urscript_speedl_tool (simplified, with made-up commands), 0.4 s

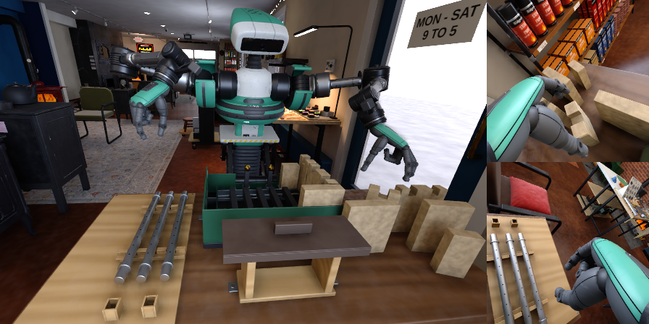R -241 171 590, 0 100 -1, -63 -1 -77, 20, tips 15 23 124, 15 71 126, 7 43 74, -10 40 66, -22 39 59. L 418 254 582, -13 97 -19, -85 -1 52, 91, tips 14 6 125, 24 -100 125, 6 -100 125, -10 -40 66, -22 -39 59. Base. Camera 455, 2 38 92, 100 -4 0

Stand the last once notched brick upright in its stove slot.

right: speedl(in_tool([0.000, 0.000, 0.000, 0.00, 0.00, 0.00]), a=5)
right: rq_move(202)
right: set_thumb([0.000, 0.000, 0.000])
right: set_index([0.000, 0.000, 0.000])
right: set_middle([0.000, 0.000, 0.000])
right: set_ring([0.000, 0.000, 0.000])
right: set_little([0.000, 0.000, 0.000])
left: speedl(in_tool([-0.018, -0.013, 0.033, 0.00, 0.00, 0.00]), a=5)
left: rq_move(15)
left: set_thumb([0.000, 0.000, 0.000])
left: set_index([0.000, 0.000, 0.000])
left: set_middle([0.000, 0.000, 0.000])
left: set_ring([0.000, 0.000, 0.000])
left: set_little([0.000, 0.000, 0.000])
set_base([0.000, 0.000, 0.000])
